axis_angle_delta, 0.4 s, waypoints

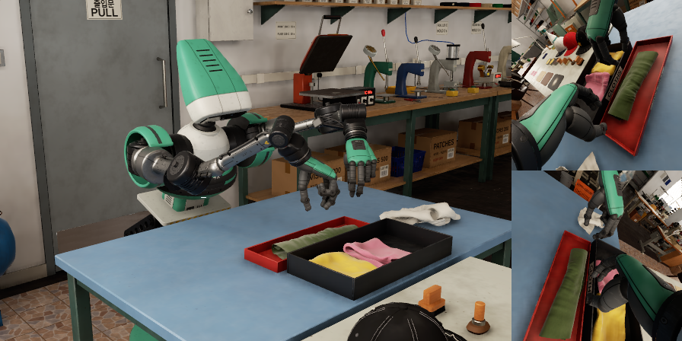R 704 -83 128, -1 0 -100, 30 95 0, 32, tips 15 23 124, 24 70 125, 6 70 125, -10 40 66, -21 39 60. L 680 85 130, 0 -2 -100, -79 61 -1, 34, tips 15 -23 124, 23 -72 126, 6 -71 125, -10 -41 66, -21 -39 59. Base. Camera 1673 -1117 555, -74 63 -23, 65 76 -1

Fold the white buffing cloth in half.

right position: 0.1 -0.1 0.1; rotation: 0.35 -0.59 -0.73 0.3; gripper: 3.2; thumb: 0.0 -0.1 0.0; index: 0.0 0.0 0.0; middle: 0.0 0.0 0.0; ring: 0.0 0.0 0.0; little: 0.0 0.0 -0.1
left position: 0.0 -0.1 0.1; rotation: -0.16 -0.34 0.93 0.5; gripper: 3.3; thumb: 0.0 0.0 0.0; index: 0.0 0.1 0.0; middle: 0.0 0.0 0.0; ring: 0.0 0.0 0.0; little: 0.0 0.0 0.0
base: 0.0 3.1 0.0
